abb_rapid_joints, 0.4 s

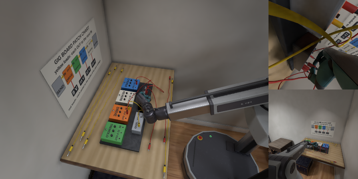R joints -20 69 188 -82 -76 23, 717 9 98, -13 -97 -20, 99 -12 -8, 0, tips 18 38 104, 19 58 104, 7 33 70, -8 28 64, -17 31 56. Torso joints 695. Base. Camera 541 708 902, 24 -65 -72, -94 -34 -1
MoveAbsJ [-20.0,68.7,187.7,-82.2,-76.2,22.7], vmax, fine, tool0;
g_MoveTo 0.0;
Set_thumb [17.6,37.6,103.8];
Set_index [18.9,58.1,103.6];
Set_middle [6.7,32.7,69.9];
Set_ring [-7.5,28.4,63.8];
Set_little [-16.8,31.1,56.1];
Set_torso [694.6];
Set_base [0.0,0.0,0.0];

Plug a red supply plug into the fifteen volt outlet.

MoveAbsJ [-20.0,68.5,188.2,-82.2,-76.2,22.8], vmax, fine, tool0;
Set_thumb [18.3,43.7,100.7];
Set_index [19.8,53.5,101.1];
Set_middle [6.6,32.8,70.1];
Set_ring [-7.8,28.5,63.4];
Set_little [-16.2,31.1,56.7];
Set_base [0.1,0.0,0.0];
